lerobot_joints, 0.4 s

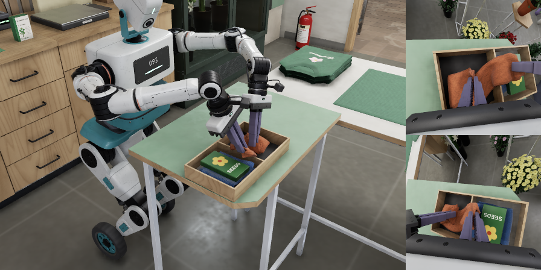R joints 103 32 -88 65 -73 80 37, 627 -153 93, 22 36 -91, -1 -93 -37, 6. L joints 102 9 -97 59 -70 68 -136, 612 -38 38, 18 -38 -91, -9 -92 37, 5. Torso joints 215. Base. Camera 1084 -1029 777, -48 69 -55, 83 56 -1
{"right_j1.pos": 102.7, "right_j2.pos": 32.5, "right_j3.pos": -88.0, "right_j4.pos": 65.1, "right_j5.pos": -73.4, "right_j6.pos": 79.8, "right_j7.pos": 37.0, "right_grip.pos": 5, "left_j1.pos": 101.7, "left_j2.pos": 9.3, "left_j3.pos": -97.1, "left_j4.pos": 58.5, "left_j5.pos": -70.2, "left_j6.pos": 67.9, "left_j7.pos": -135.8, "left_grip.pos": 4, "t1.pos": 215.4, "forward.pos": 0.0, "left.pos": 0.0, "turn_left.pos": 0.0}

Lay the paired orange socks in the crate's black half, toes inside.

{"right_j1.pos": 102.7, "right_j2.pos": 32.4, "right_j3.pos": -88.0, "right_j4.pos": 65.0, "right_j5.pos": -73.3, "right_j6.pos": 79.9, "right_j7.pos": 37.0, "right_grip.pos": 4, "left_j1.pos": 101.3, "left_j2.pos": 6.8, "left_j3.pos": -97.0, "left_j4.pos": 57.0, "left_j5.pos": -70.6, "left_j6.pos": 67.1, "left_j7.pos": -134.7, "left_grip.pos": 30, "t1.pos": 215.5, "forward.pos": 0.0, "left.pos": 0.0, "turn_left.pos": 0.0}
